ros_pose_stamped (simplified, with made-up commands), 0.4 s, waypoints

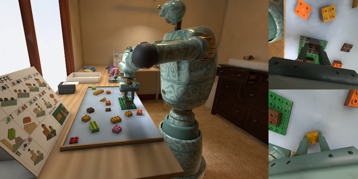R 400 -193 26, 0 0 -100, 64 -77 0, 30. L 403 62 51, 0 -1 -100, 100 4 0, 30. Base. Camera 526 848 377, -18 -94 -30, -98 18 3
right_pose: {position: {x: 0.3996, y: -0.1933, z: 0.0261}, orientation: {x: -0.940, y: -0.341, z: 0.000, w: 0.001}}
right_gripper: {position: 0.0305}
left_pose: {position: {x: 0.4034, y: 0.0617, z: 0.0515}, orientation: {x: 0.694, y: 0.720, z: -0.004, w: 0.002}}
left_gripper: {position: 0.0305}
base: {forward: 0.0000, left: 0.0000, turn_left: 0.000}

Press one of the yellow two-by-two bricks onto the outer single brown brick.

right_pose: {position: {x: 0.4003, y: -0.1933, z: 0.0260}, orientation: {x: -0.940, y: -0.341, z: 0.000, w: 0.001}}
right_gripper: {position: 0.0207}
left_pose: {position: {x: 0.4039, y: 0.0616, z: 0.0505}, orientation: {x: 0.694, y: 0.720, z: -0.004, w: 0.002}}
left_gripper: {position: 0.0485}
base: {forward: 0.0000, left: -0.0001, turn_left: 0.000}
